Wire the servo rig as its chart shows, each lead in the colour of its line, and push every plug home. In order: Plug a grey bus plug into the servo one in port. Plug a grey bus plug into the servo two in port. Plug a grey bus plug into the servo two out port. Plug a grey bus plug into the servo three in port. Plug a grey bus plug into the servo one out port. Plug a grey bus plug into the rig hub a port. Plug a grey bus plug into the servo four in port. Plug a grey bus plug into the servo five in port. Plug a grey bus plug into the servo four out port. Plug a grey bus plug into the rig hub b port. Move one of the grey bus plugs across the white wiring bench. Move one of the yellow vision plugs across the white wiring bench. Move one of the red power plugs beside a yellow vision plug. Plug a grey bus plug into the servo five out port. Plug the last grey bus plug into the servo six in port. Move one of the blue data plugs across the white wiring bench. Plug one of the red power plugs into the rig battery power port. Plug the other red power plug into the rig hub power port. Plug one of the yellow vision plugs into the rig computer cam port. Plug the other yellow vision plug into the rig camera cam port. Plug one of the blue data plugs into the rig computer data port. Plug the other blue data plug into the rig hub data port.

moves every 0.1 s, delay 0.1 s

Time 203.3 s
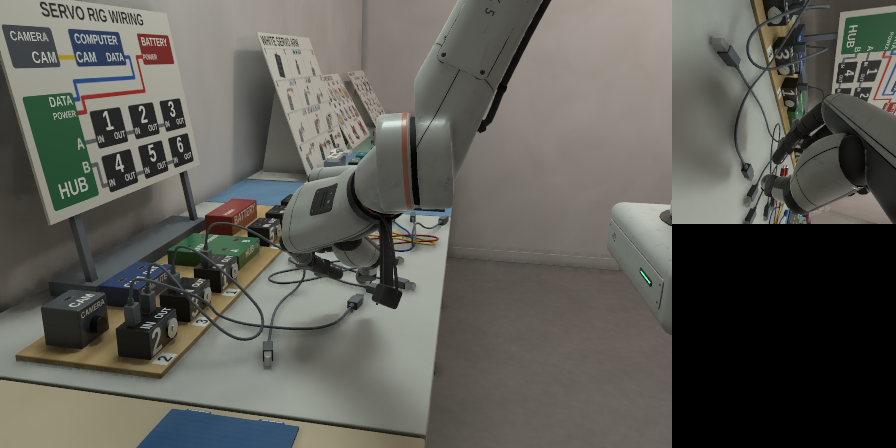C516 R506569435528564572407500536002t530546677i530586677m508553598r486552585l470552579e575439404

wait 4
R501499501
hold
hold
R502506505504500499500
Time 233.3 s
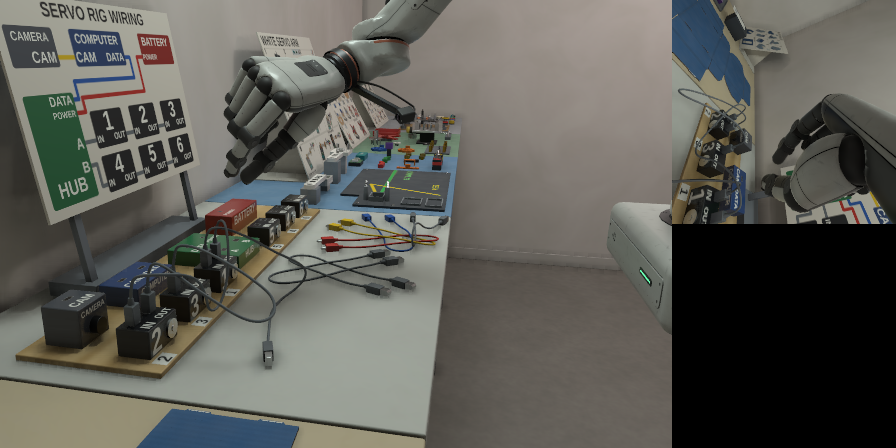C516 R470537451433575496459459418002t530546678i530586678m508553598r486552585l470552579e589429448

R519501476494515508500
R517505472496516508500
R513509468499515506500
R510513466501514504500
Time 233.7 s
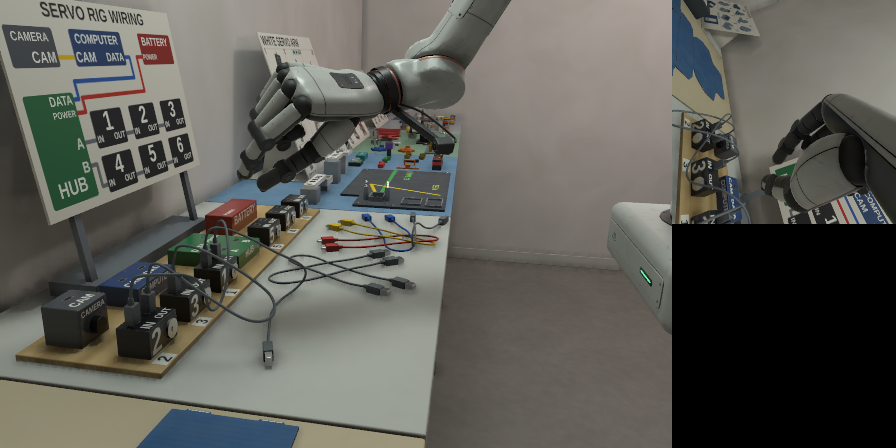C516 R476538440426567508447449432002t530546678i530586678m508553598r486552585l470552579e595425440

R507514467504512503500
R506513469506510502500
R503511468508509501500
R500512465509509501500
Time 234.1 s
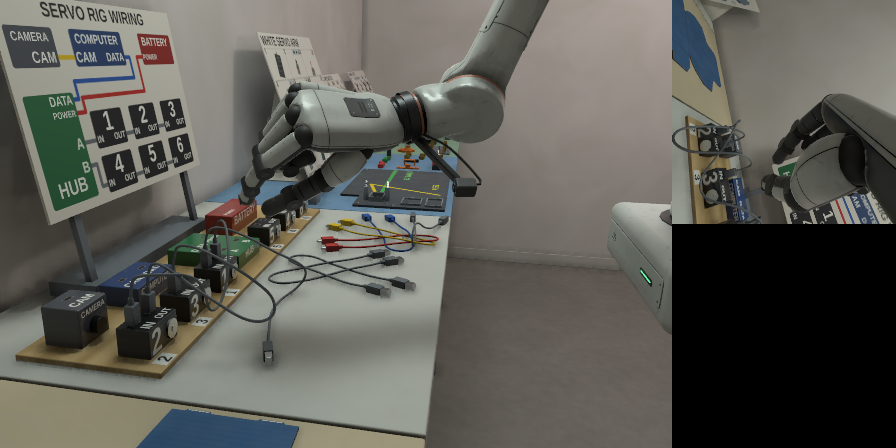C516 R478544427427563526437452438002t530546678i530586678m508553598r486552585l470552579e593424431

R502513464510509499500
R508512466511509498500
R510510469510507498500
R509509474509506497500
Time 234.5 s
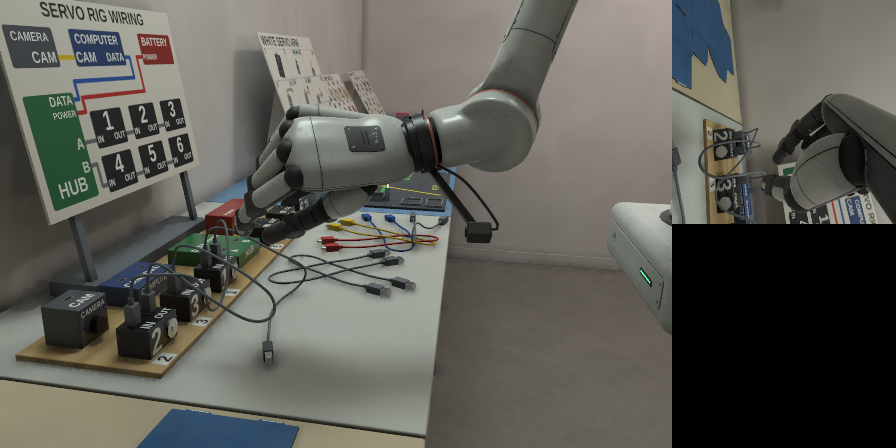C516 R481549413433559545428463441002t530546678i530586678m508553598r486552585l470552579e590426419

R505509473509508496500
R504511467509510495500
R503514468509512493500
R502517476507514492500
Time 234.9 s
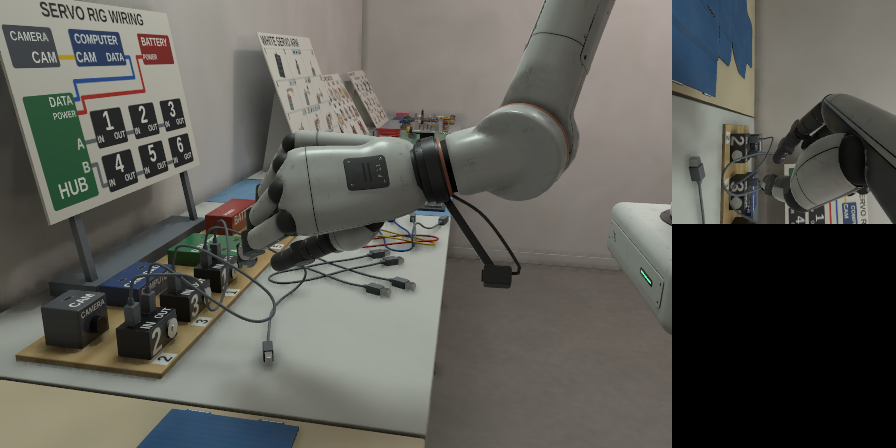C516 R484554401445556562418477448002t530546678i530586678m508553598r486552585l470552579e587430405

R500520484505515492500
R498522492503515491500
R497521497501515491500
R497520500499515491500
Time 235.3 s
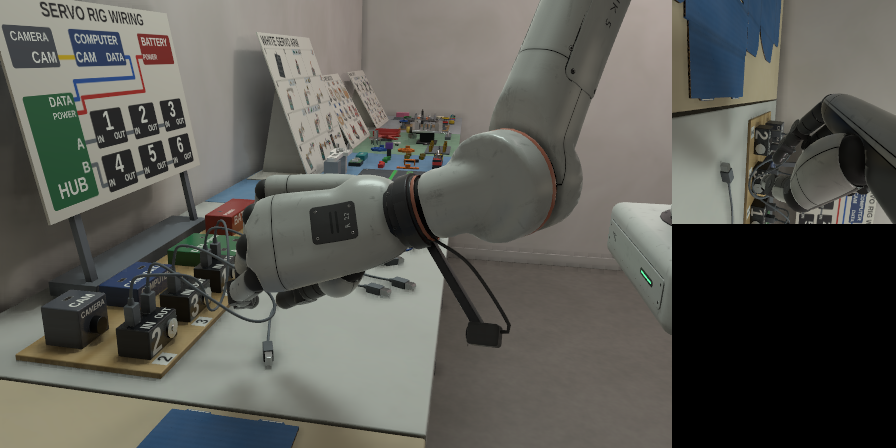C516 R484564397469558576406492468002t530546678i530586678m508553598r486552585l470552579e581438395

R497516500498512492500
R498511500498509495500
R500506500498505497500
R501501501499502499500
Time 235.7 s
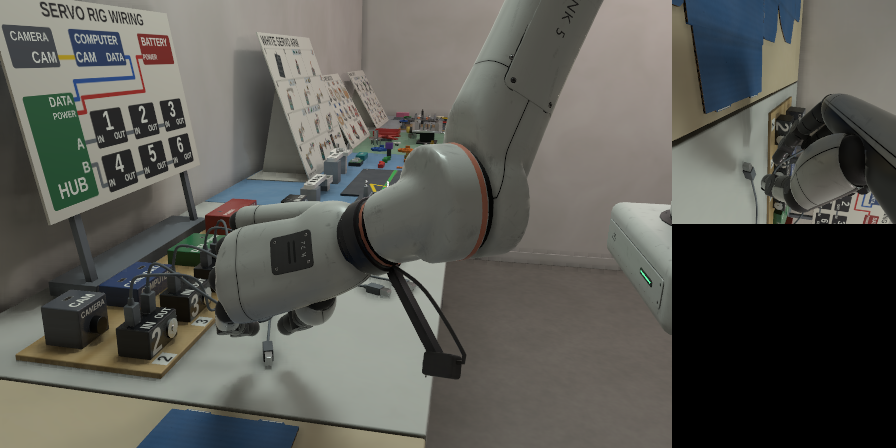C516 R484570397485561578402500482002t530546678i530586678m508553598r486552585l470552579e576443392

R501499501
hold
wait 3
R501499502
hold
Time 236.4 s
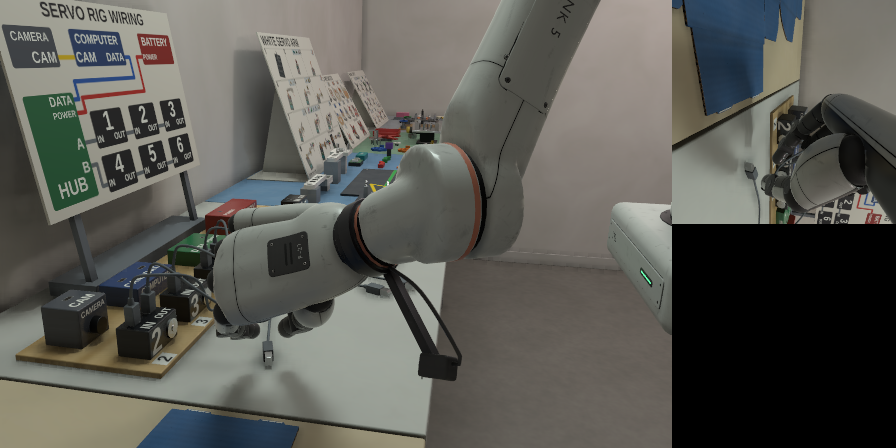C516 R484570397486562578402500482002t530546678i530586678m508553598r486552585l470552579e576443392

R501499502
hold
hold
R500505507
R499512513
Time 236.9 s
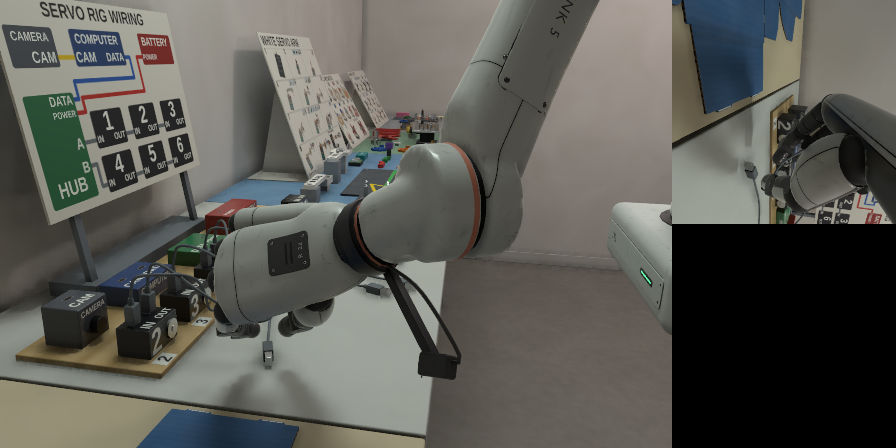C516 R484570397486562578402500482002t530546678i530586678m508553598r486552585l470552579e575444392

R499516514
R499515512
R500514507
R501512503
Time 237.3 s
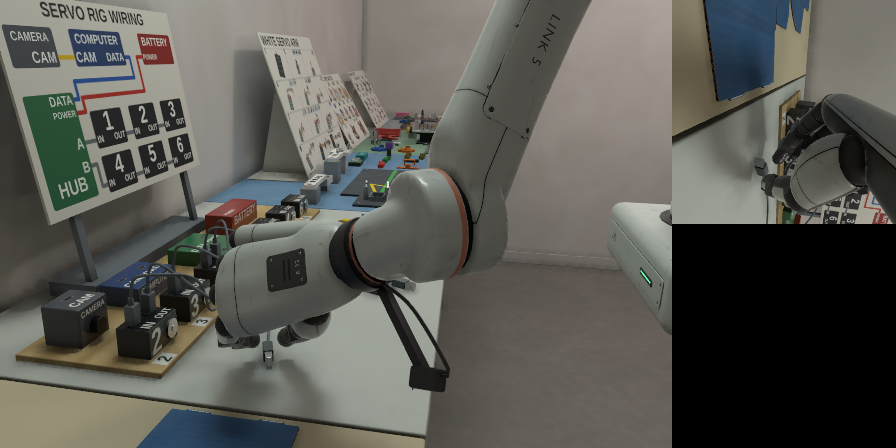C516 R483577402486561578402500483002t530546678i530586678m508553598r486552585l470552579e572446392

R501506501
hold
R501499501t501499499
hold
Rt500501499i501498500
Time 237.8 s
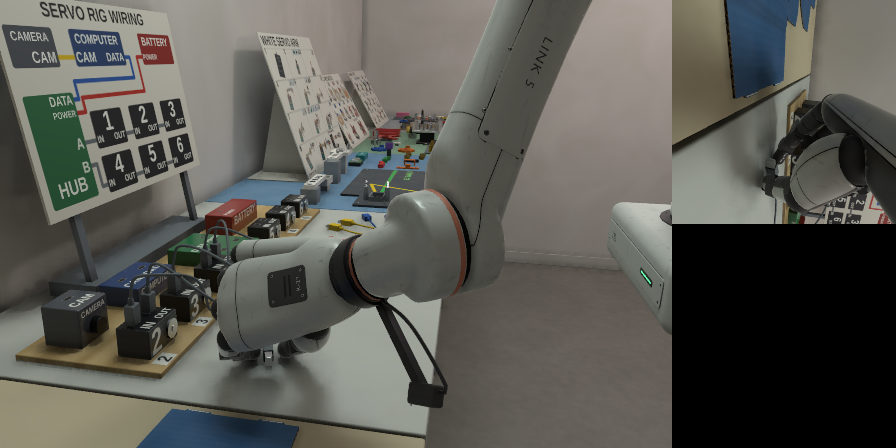C516 R483580403486561578402500482002t529546677i530586678m508553598r486552585l470552579e570448392

Rt501498500i501495498
Rt500502501i501500500
Rt499511497i500498500
Rt499500500i500495498
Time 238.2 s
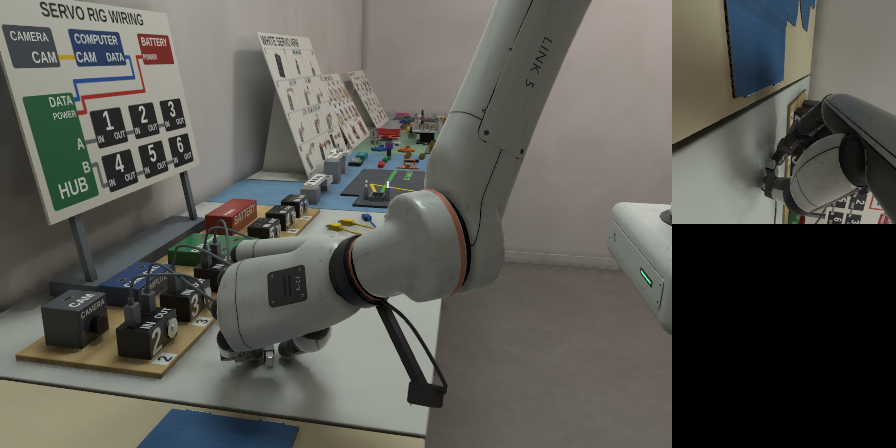C516 R483580403486562578402500482001t529546677i531584677m508553598r486552585l470552579e570448392

Rt499507499i499498500
Rt500511496i500495498
Rt501512496i500495498
Rt502507497
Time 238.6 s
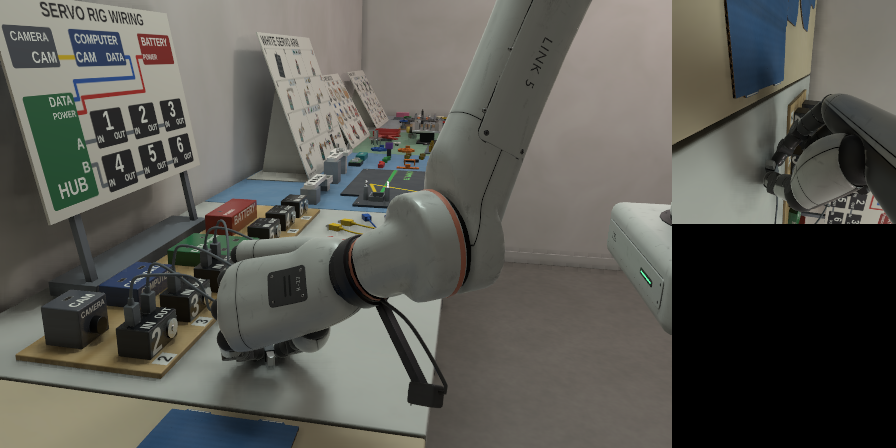C516 R483580403486562578402500482000t528554675i530583677m508553598r486552585l470552579e570448392

Rt502505498i500492497
hold
Ri499493498
hold
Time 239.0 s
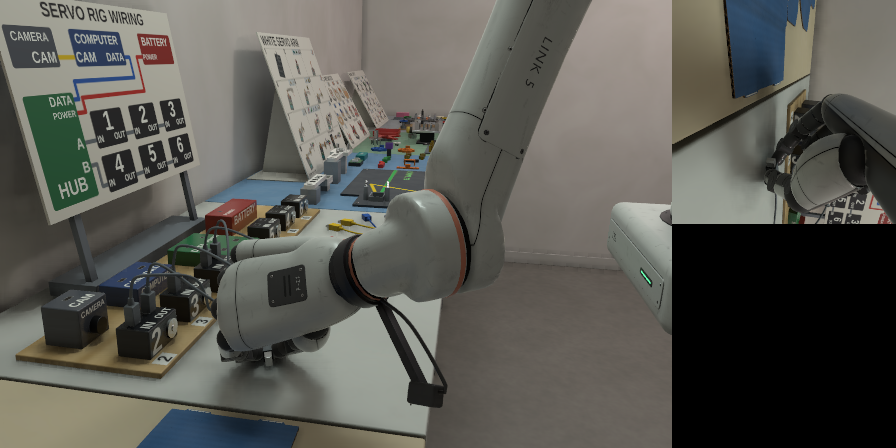C516 R483580403486561578402500482000t529553675i531582677m508553598r486552585l470552579e570448392

hold
hold
R503492501500499500500t503506498
R508486500501497499500
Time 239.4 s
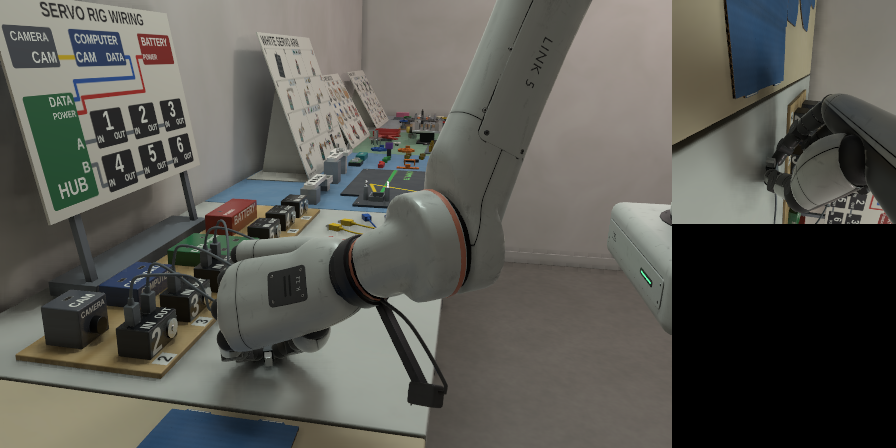C516 R483580403486561578402500482000t529553675i531582677m508553598r486552585l470552579e571448392

R518487499501492499500t504506498
R528491500501488498500
R531493501501487498500t501506498
R527494504501489498500t499506498
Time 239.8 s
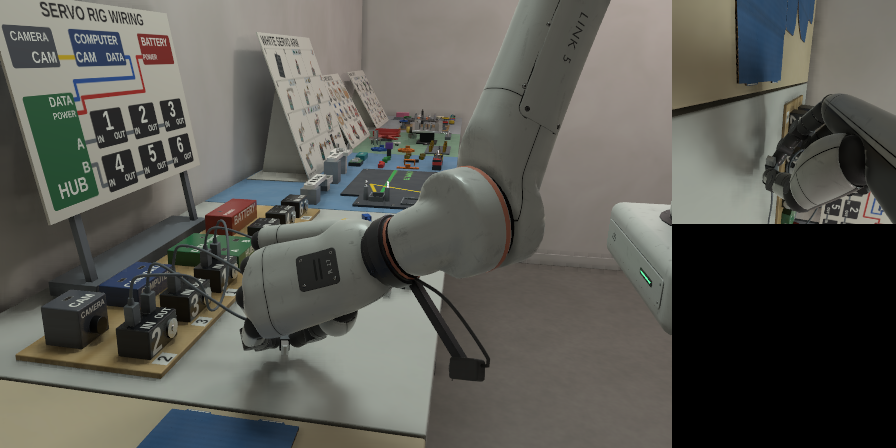C516 R491575403477561576405502469000t532553675i531582677m508553598r486552585l470552579e579439395

R519493514500492499500
R512491526498495500500
R509489539497497500500
R508486547496498501500
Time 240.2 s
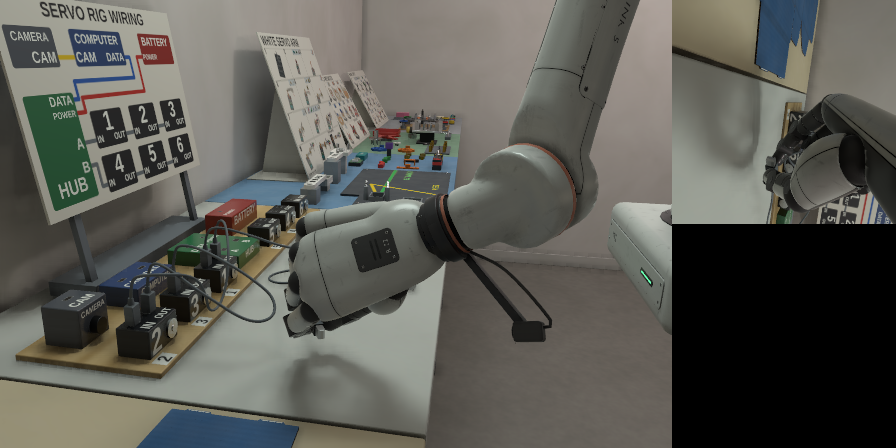C516 R498572410468561572409502458000t531553675i531582677m508553598r486552585l470552579e585432404

R506487544495499501500
R503489537496500501500
R495489537497501502500
R488488541496502503500
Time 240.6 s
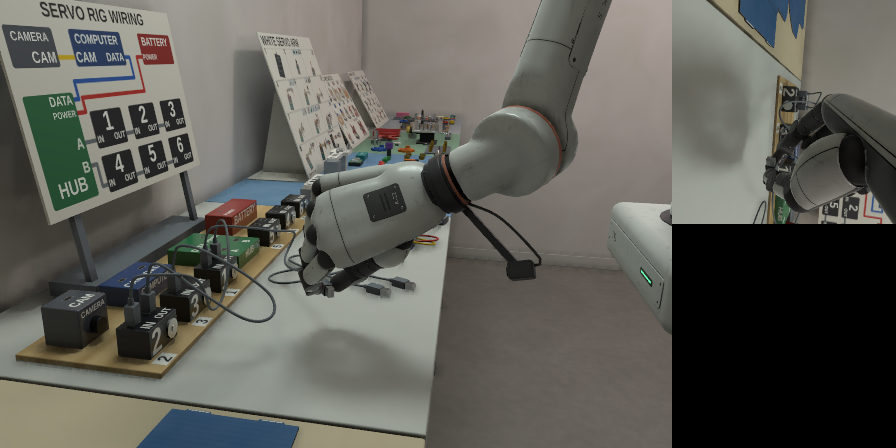C516 R499567426466565568410499456000t531553675i531582677m508553598r486552585l470552579e589427414

R487487546496503503500
R490486549496502504500
R494487548497501503500
R499490546498501502500
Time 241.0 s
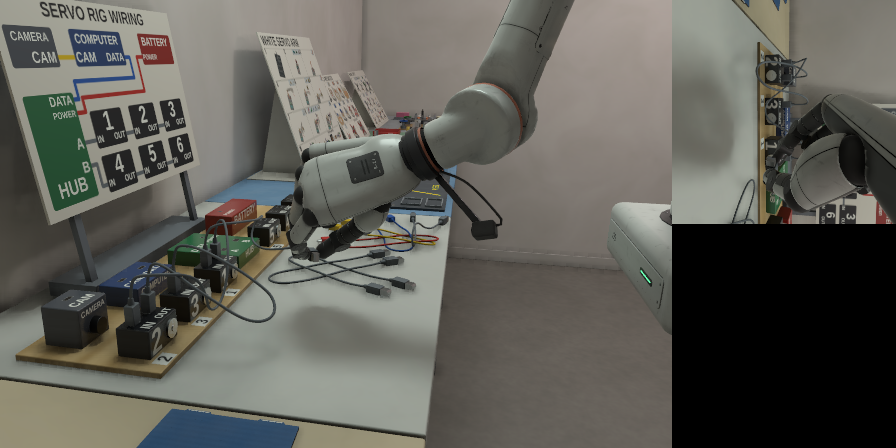C516 R493562448465568564409492459000t531553675i531582677m508553598r486552585l470552579e593425427

R504496541498500500500
R507501536498499499500
R502502528499499499500
R495502525499499499500
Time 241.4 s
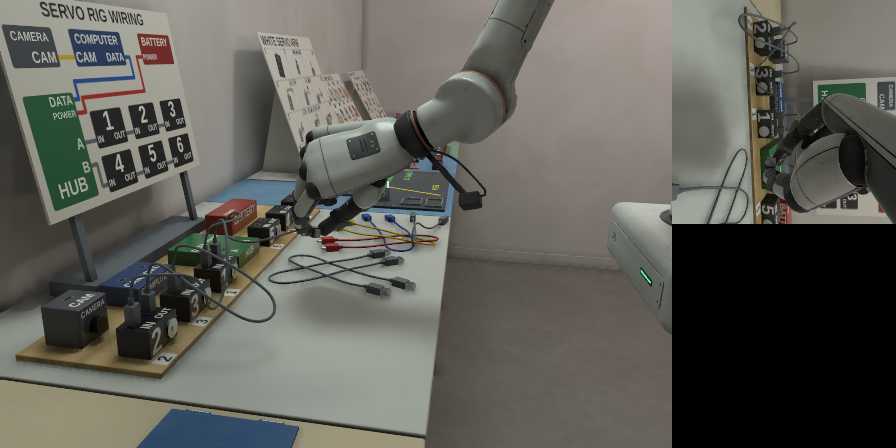C516 R494561465465571561410491458000t531553675i531582677m508553598r486552585l470552579e594424435

R485503530500498499500
R476504539500497499500
R473505543500496499500
R472505545502495498500
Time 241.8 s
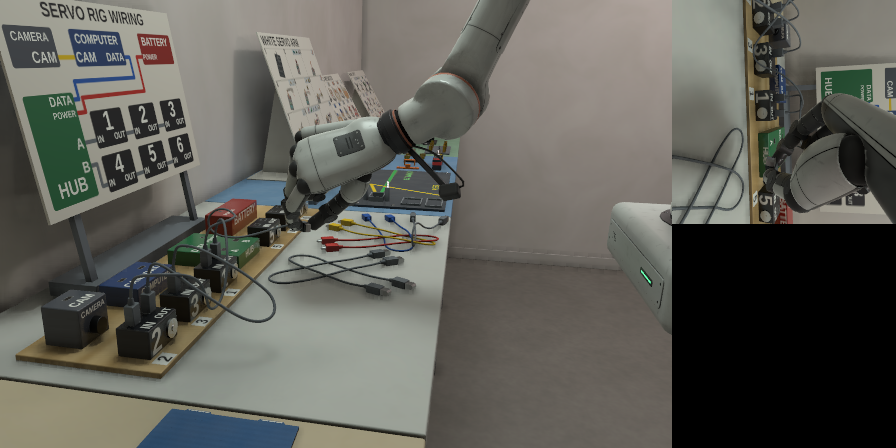C516 R486563479464571560411493455000t531553675i531582677m508553598r486552585l470552579e587428443

R473504544503494498500
R474504541503494498500
R479504533503495499500
R486504522503496499500
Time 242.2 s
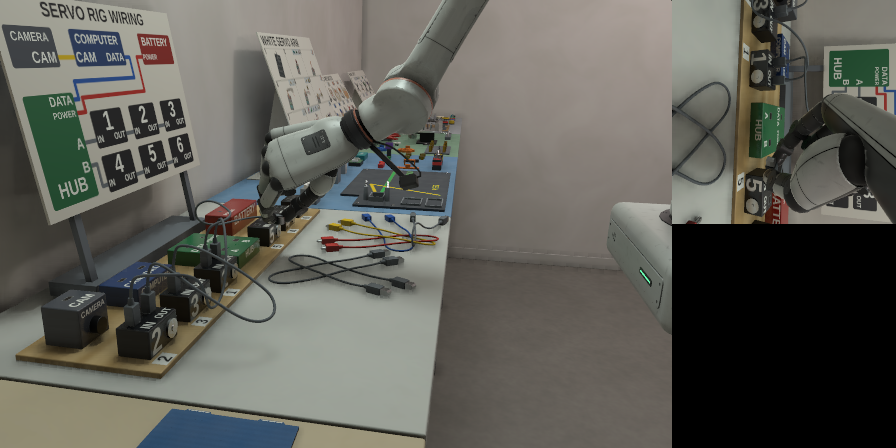C516 R473566498462571560415498447000t531553675i531582677m508553598r486552585l470552579e580435453

R492507512
R496511505501499501500
R499510500
R501507499
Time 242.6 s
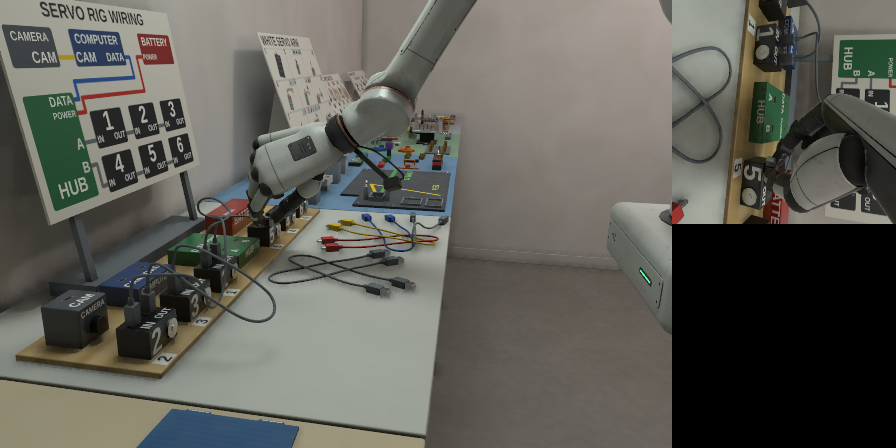C516 R470570502460569560417500445000t531553675i531582677m508553598r486552585l470552579e576439456

hold
hold
hold
Rt494505502i499489496
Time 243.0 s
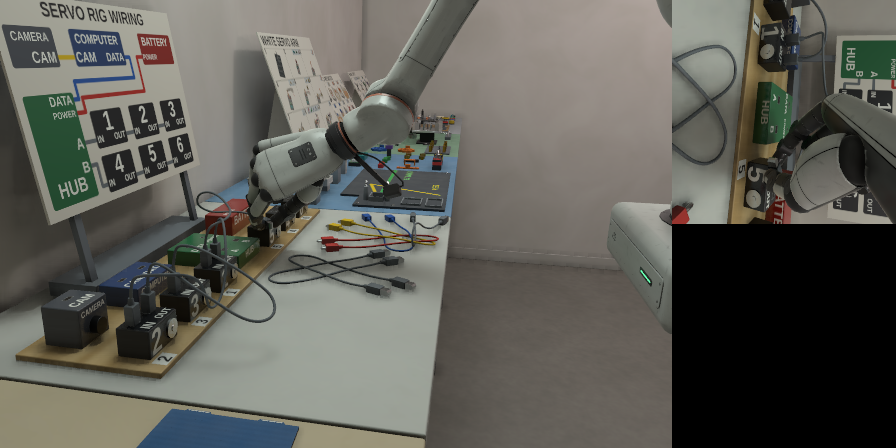C516 R470570502460569560417500445000t530553675i531582677m508553598r486552585l470552579e576440456

Rt495517496
Rt494518495
Rt499518493
Rt502515494
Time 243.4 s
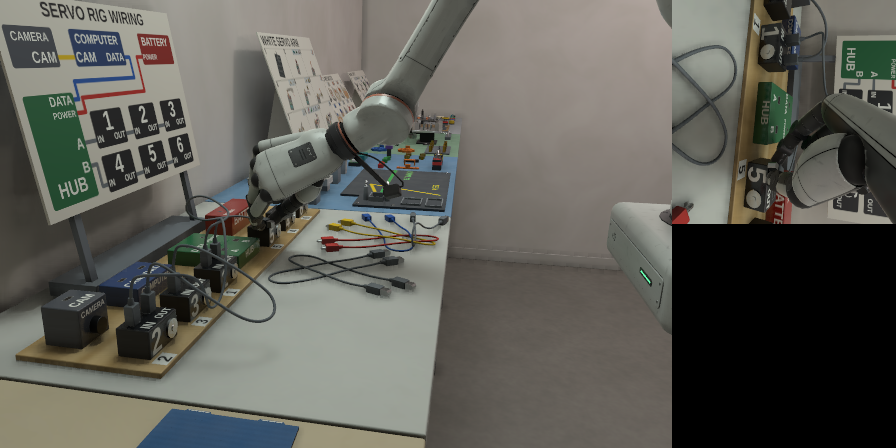C516 R470570502460569560417500445000t524555676i531582677m508553598r486552585l470552579e576440456

Rt505514495
Rt508513496
hold
hold
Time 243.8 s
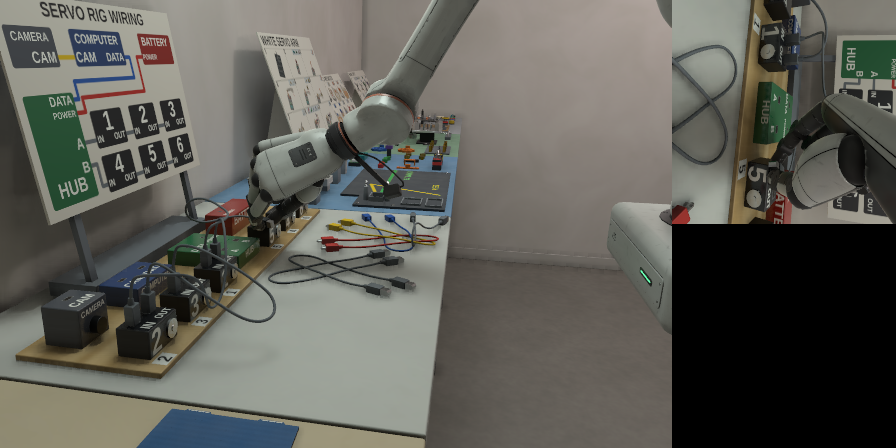C516 R470570502460569560417500445000t526555676i531582677m508553598r486552585l470552579e576440456

R504501496
R507500493
R506501493497500498500
R504501495495500496500
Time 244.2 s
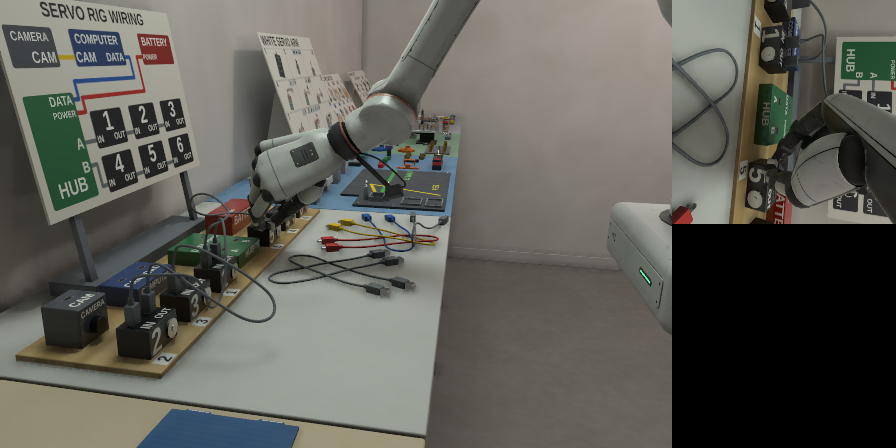C516 R471570501460569560417500445000t528555676i531583677m508553598r486552585l470552579e577439455

R503502497494500496500
R503504498494500496500
R502505499494500496500
R501505500494500496500
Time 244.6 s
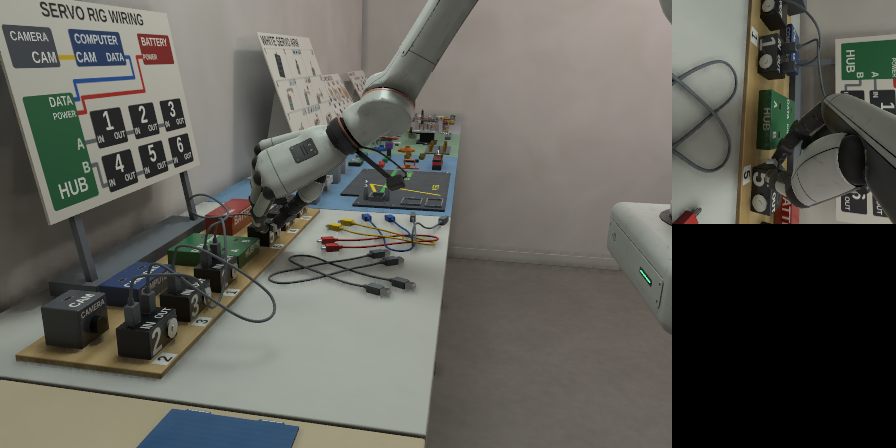C516 R472571500463575555417500444000t528555676i531583677m508553598r486552585l470552579e577438456

R499502502494500496500
R499503503493500496500
R498504504493500497500
R498503504494501497500
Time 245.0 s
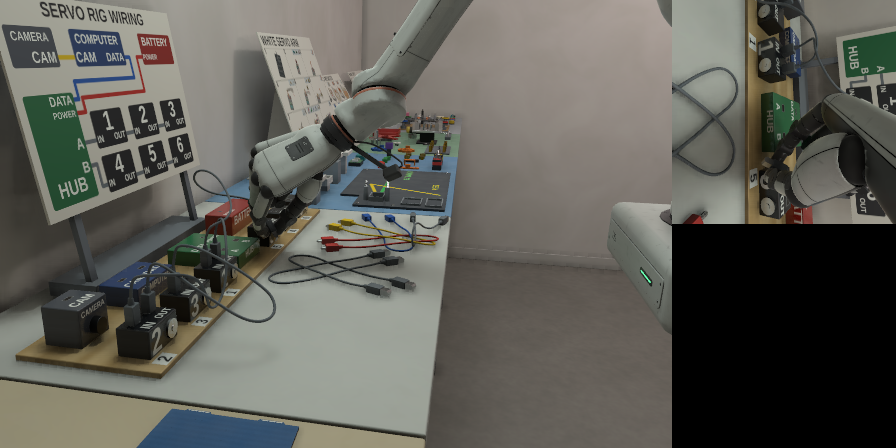C516 R472574500469583546417500444000t530555676i531583677m508553598r486552585l470552579e576440458

R498501504494501496500
R498501505495500496500
R499501504497500498500
Rt498514496
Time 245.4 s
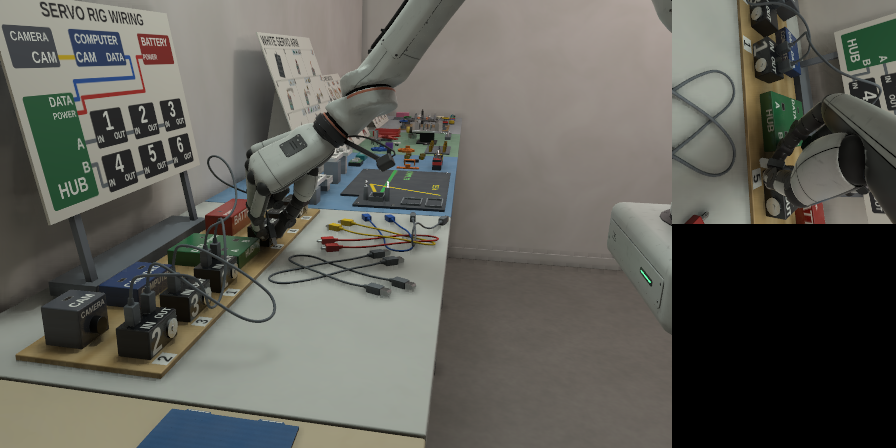C516 R471574500474588540417500444000t531555676i531583677m508553598r486552585l470552579e575442460

Rt496514496
Rt493515495
Rt493515495
R499499501
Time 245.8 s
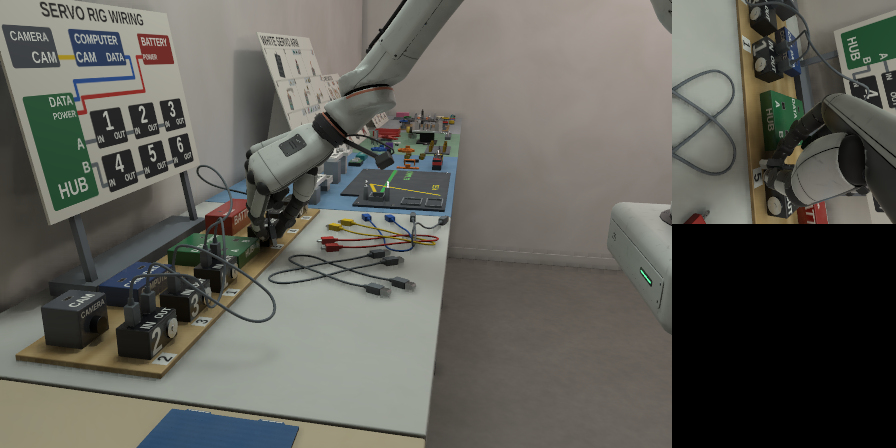C516 R471575501474588539417500444000t528555676i531583677m508553598r486552585l470552579e575442460

hold
hold
R502493495501501500500
R505487490501503499500
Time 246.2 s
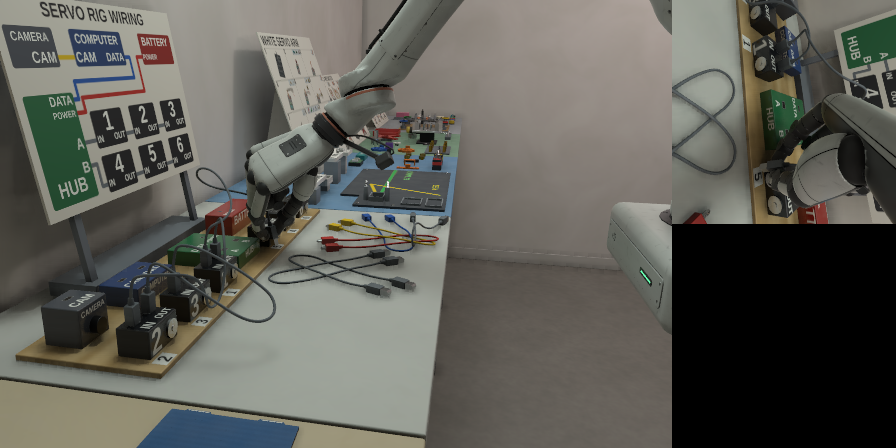C516 R471575501474588539417500445000t523556676i531582677m508553598r486552585l470552579e575442460

R504481491502508499500
R502477494504513498500
R500473495505515498500
R499472495506516498500
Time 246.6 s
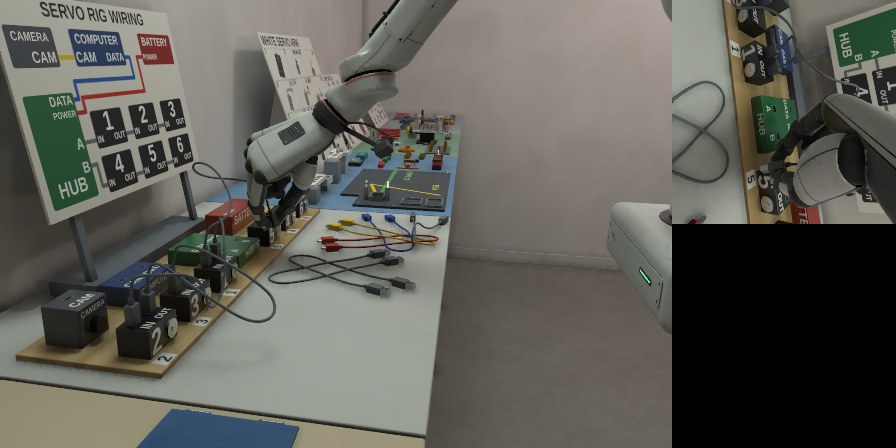C516 R473566498482587546410504457000t520557676i531582677m508553598r486552585l470552579e580435452

R496478492505516498500
R491486487505515499500
R483493481505515500500
R477497477506516501500
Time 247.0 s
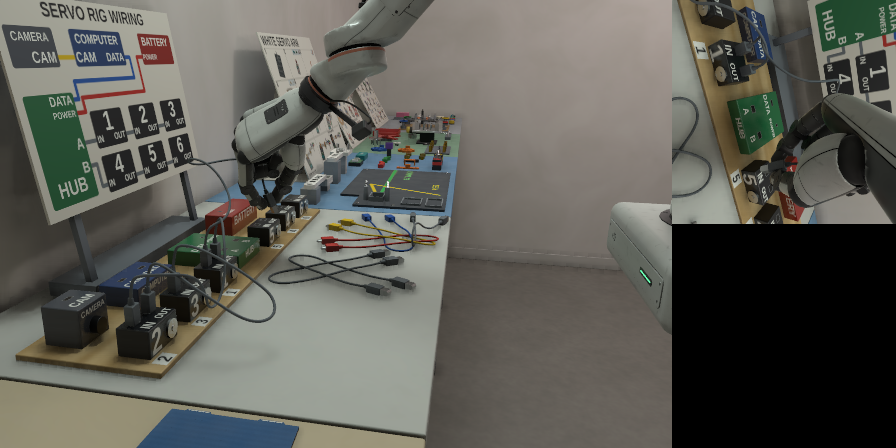C516 R471559495495584554402508480000t520557676i531582677m508553598r486552585l470552579e579433444

R475498474507516501500
R476498474507516502500
R478498476506515504500
R482501480505514505500
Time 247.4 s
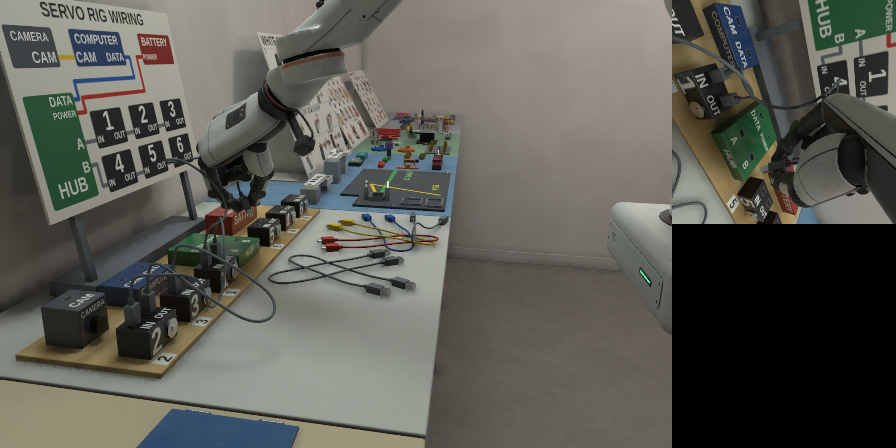C516 R461558484508579561400506505000t520557676i531582677m508553598r486552585l470552579e569439435

R487508485504510504500
R491515489503507503500
R496518495
R499518499
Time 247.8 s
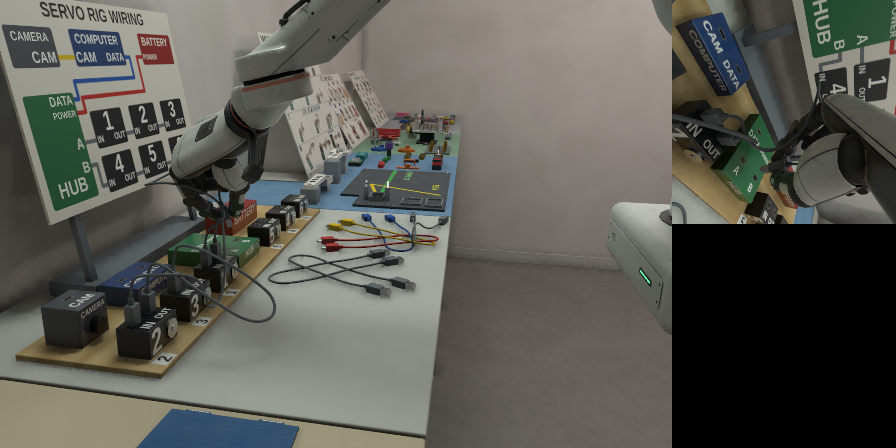C516 R456563478513577562402500520000t520557676i531582677m508553598r486552585l470552579e562446432

R501511500
R501503500
hold
hold
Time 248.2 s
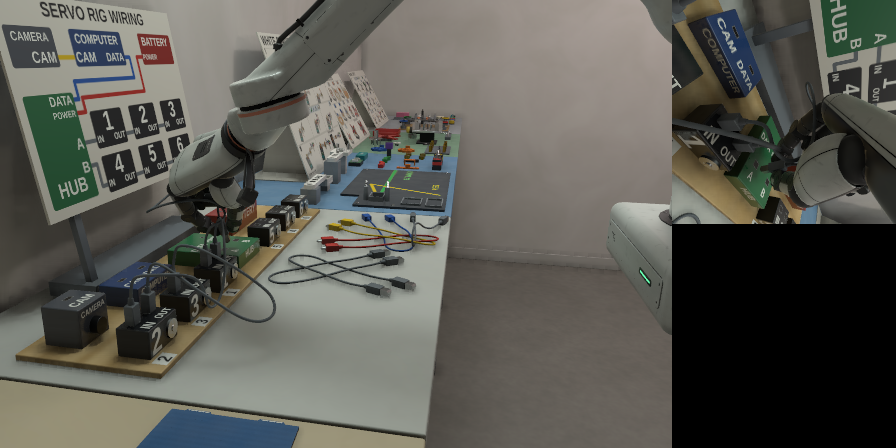C516 R456567478512577563402500519000t520557676i531582677m508553598r486552585l470552579e561448432

hold
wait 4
R501500500501503504500
R502501500502506508500
R502502500502507509500
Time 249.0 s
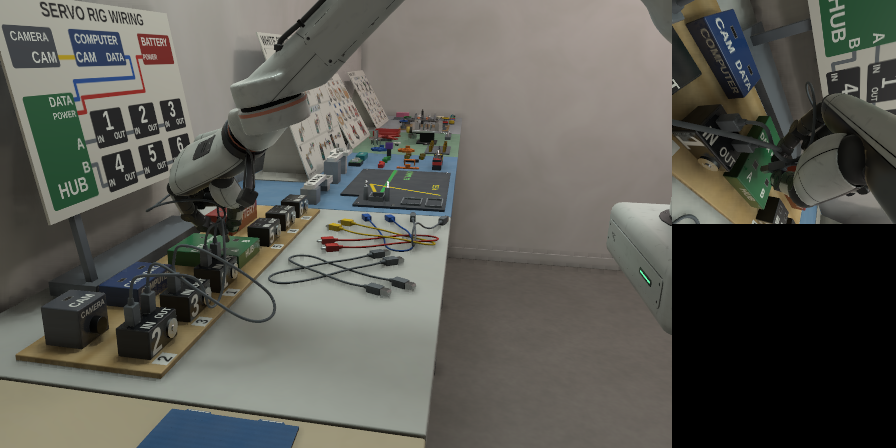C516 R456567478511577563403496522000t520557676i531582677m508553598r486552585l470552579e560448431

R502502500502507508500
R502502500503507508500
R502502500503508509500
R502502500503508508500
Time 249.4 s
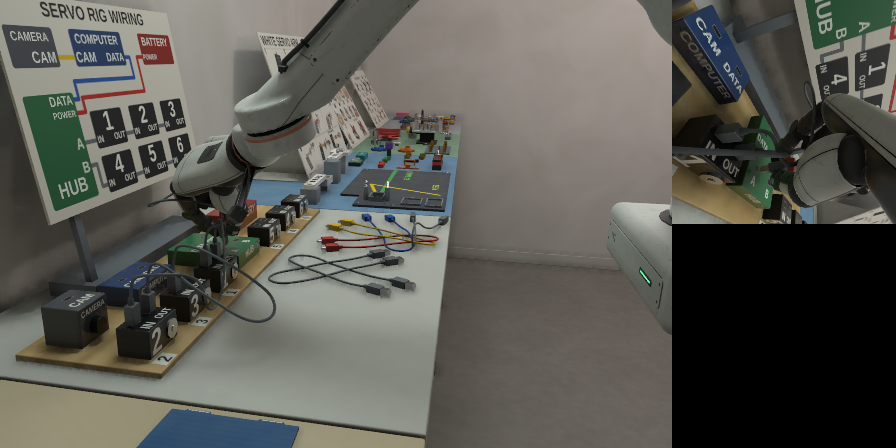C516 R456568478508576564407483533000t520557676i531582677m508553598r486552585l470552579e558450429

R502502500503507508500
R502502500502507509500
R503502500502507508500
R502501500502504504500
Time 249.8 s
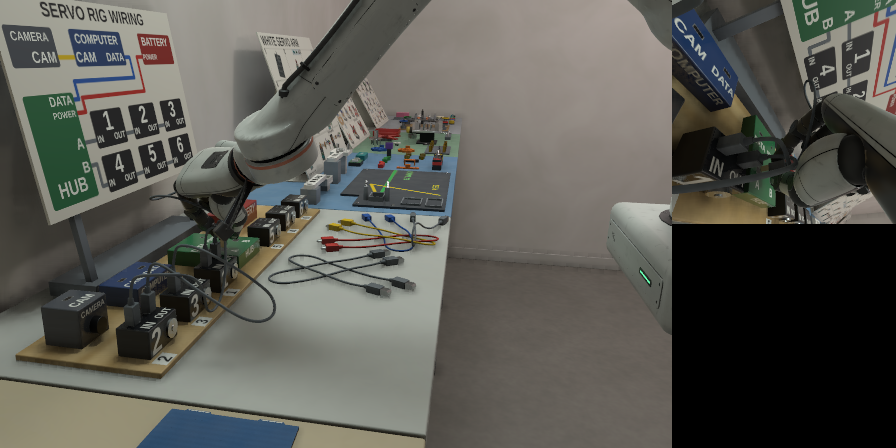C516 R456570478505576565414470542000t520557676i531582677m508553598r486552585l470552579e556454427

hold
hold
hold
hold
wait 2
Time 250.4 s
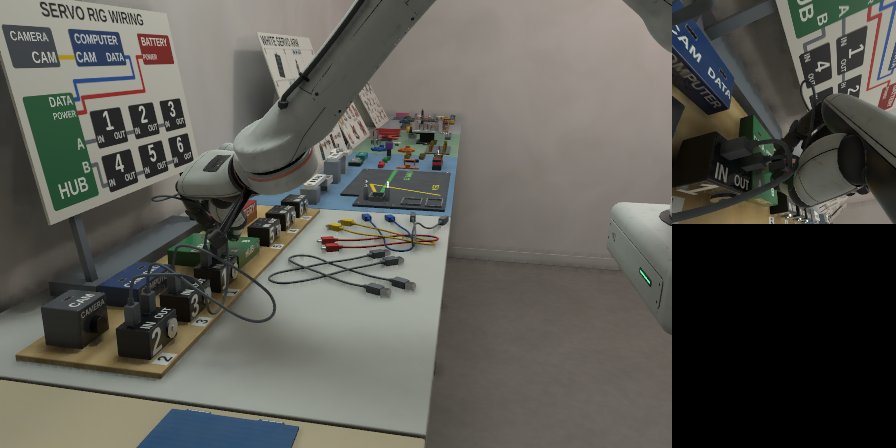C516 R456570478505575566416468544000t520557676i531582677m508553598r486552585l470552579e555454426

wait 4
R501500500501501501500
R501500500501502501500
R501500500
hold
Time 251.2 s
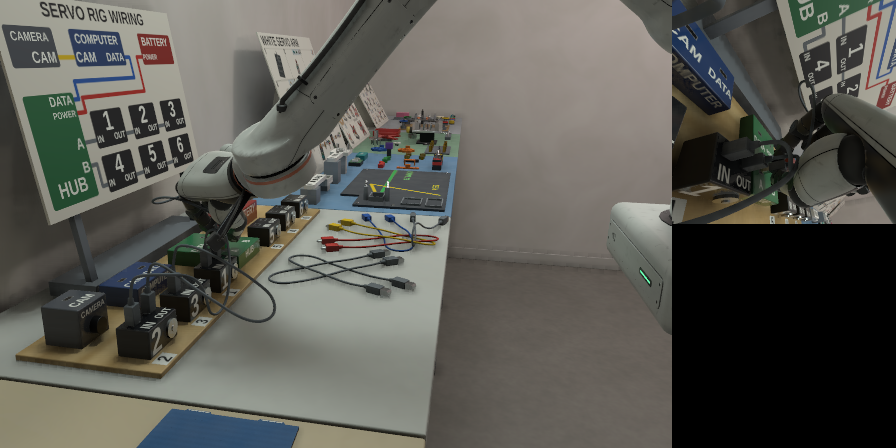C516 R456570478506575566417467545000t520557676i531582677m508553598r486552585l470552579e555455426

R501501501
R501503501
R501504501
R501504500
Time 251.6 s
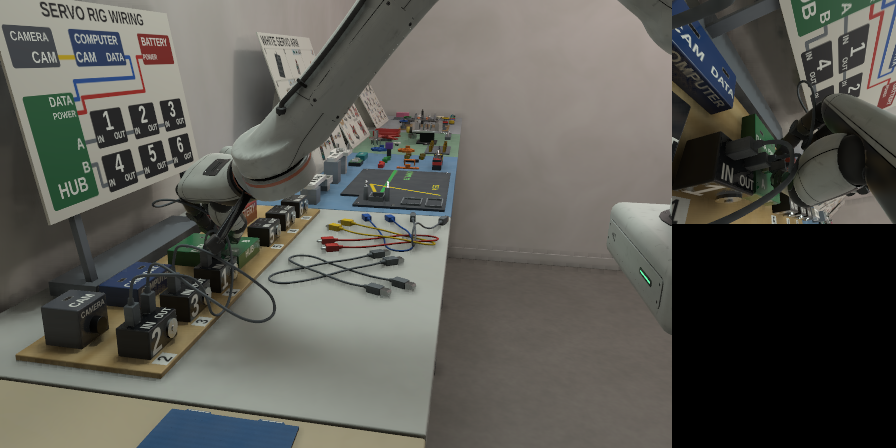C516 R456571478506575566417467545000t519557676i531582677m508553598r486552585l470552579e554456426

hold
hold
hold
R501501501
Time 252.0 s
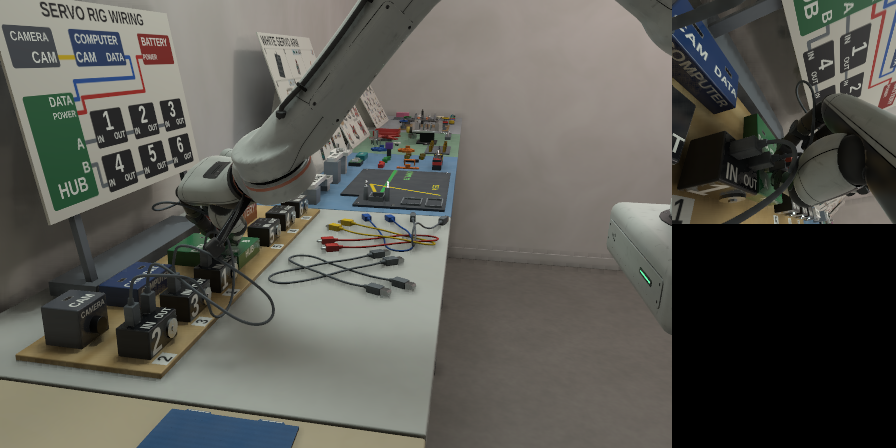C516 R456572478506575566417467545000t520557676i531582677m508553598r486552585l470552579e554456426

hold
hold
hold
Rt509489501i500505500
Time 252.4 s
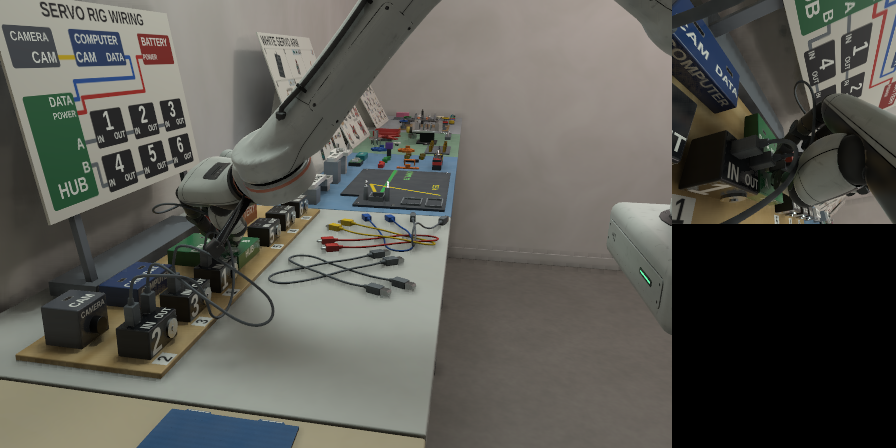C516 R456572478506575566417467545000t520557676i531582677m508553598r486552585l470552579e554456426

Rt510491500i499505500
Rt511492499i499505500
Rt510489500i500505500
Rt508486502
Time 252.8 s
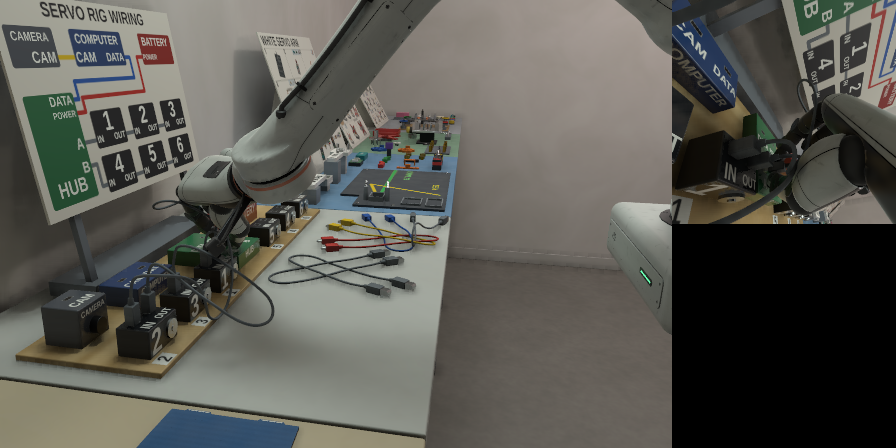C516 R456572478506575566417467545000t525552674i530587677m508553598r486552585l470552579e554456426

Rt507486503i501502500
Rt506493503
Rt505499503
Rt504504503
